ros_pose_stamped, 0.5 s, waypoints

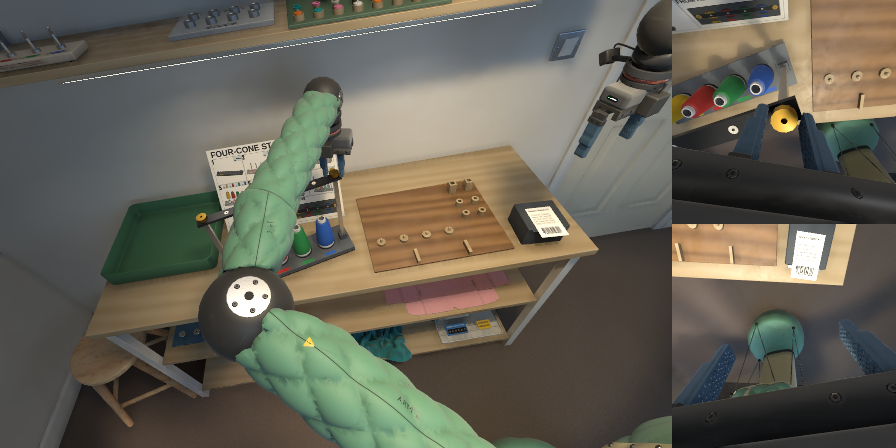R 580 -213 424, 0 0 -100, 0 -100 0, 110. L 920 254 300, 0 0 -100, -57 -82 0, 34. Base. Camera 271 464 855, 64 -19 -75, -39 -91 -11
right_pose: {position: {x: 0.5797, y: -0.2126, z: 0.4239}, orientation: {x: -1.000, y: 0.000, z: 0.001, w: 0.000}}
right_gripper: {position: 0.1100}
left_pose: {position: {x: 0.9197, y: 0.2545, z: 0.3002}, orientation: {x: -0.954, y: 0.301, z: 0.001, w: 0.001}}
left_gripper: {position: 0.0336}
base: {forward: 0.0000, left: 0.0000, turn_left: 0.000}

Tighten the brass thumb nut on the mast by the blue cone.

right_pose: {position: {x: 0.5796, y: -0.2124, z: 0.4238}, orientation: {x: -1.000, y: 0.000, z: 0.001, w: 0.000}}
left_pose: {position: {x: 0.9195, y: 0.2544, z: 0.3006}, orientation: {x: -0.991, y: 0.134, z: 0.001, w: 0.001}}
left_gripper: {position: 0.0000}
base: {forward: -0.0004, left: -0.0005, turn_left: 0.000}
